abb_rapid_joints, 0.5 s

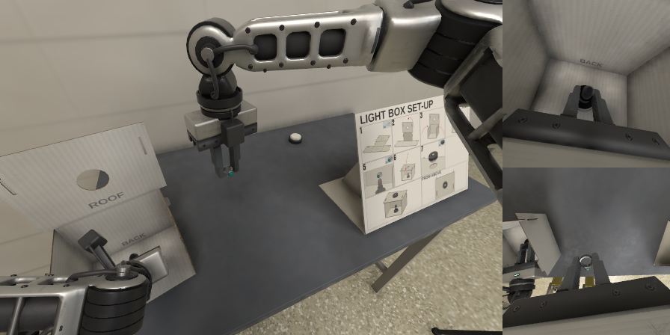R joints 110 25 -101 97 -72 86 -128, 433 -69 207, 0 0 -100, 29 -96 0, 22. L joints 71 36 -109 132 20 -101 119, 384 147 35, 66 20 -72, 29 -96 0, 22. Torso joints 404. Base. Head -17 40. Camera 122 -25 467, 73 -22 -64, -29 -96 0
T_ROB_R: MoveAbsJ [110.3,25.0,-101.3,96.5,-72.1,85.8,-127.8], vmax, fine, tool0;
T_ROB_R: g_MoveTo 22.3;
T_ROB_L: MoveAbsJ [71.4,36.2,-109.5,132.0,19.5,-100.9,118.6], vmax, fine, tool0;
T_ROB_L: g_MoveTo 22.3;
Set_torso [404.2];
Set_base [0.0,0.0,0.0];
Set_head [-16.8,39.9];

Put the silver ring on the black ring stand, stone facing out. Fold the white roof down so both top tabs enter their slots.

T_ROB_R: g_MoveTo 0.0;
T_ROB_L: MoveAbsJ [71.8,36.7,-108.6,132.8,20.3,-100.9,118.2], vmax, fine, tool0;
T_ROB_L: g_MoveTo 44.3;
